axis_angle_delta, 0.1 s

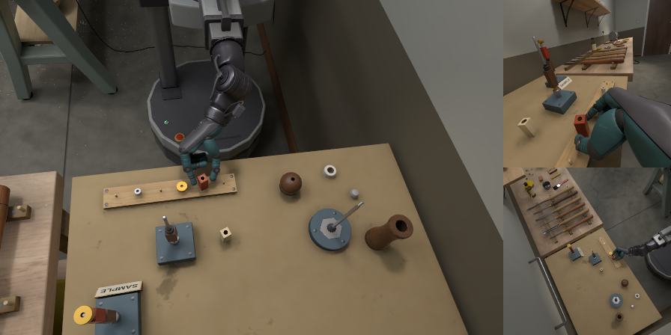R 727 -125 922, 75 5 -66, 7 -100 0, 13, tips 15 25 122, 15 69 123, 6 36 86, -9 32 78, -18 32 70. Base. Camera 1041 -157 1616, -41 20 -89, 22 97 11

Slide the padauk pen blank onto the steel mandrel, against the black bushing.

position: 0.3 -0.1 -0.3; rotation: 0.42 0.91 -0.01 0.2; gripper: 1.3; thumb: 0.0 0.0 0.0; index: -0.1 0.0 0.1; middle: 0.0 0.0 0.0; ring: 0.0 0.0 -0.1; little: 0.0 0.0 0.0
